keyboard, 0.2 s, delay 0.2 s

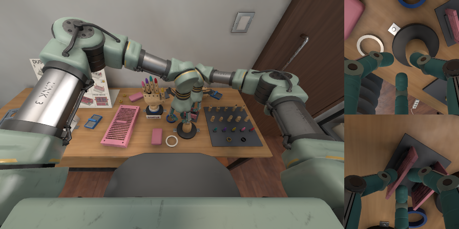R 125 543 474, 0 100 0, -35 0 -94, 17, tips 0 -15 147, 15 9 147, -15 9 147. L 42 462 338, 0 100 -1, 34 1 94, 26, tips 0 21 147, 18 -10 147, -18 -10 146. Base. Head 0 52. Camera 591, 0 79 61, 100 0 0

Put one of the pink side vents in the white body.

R> x17 index -4 -2 -1 middle 3 -2 -1
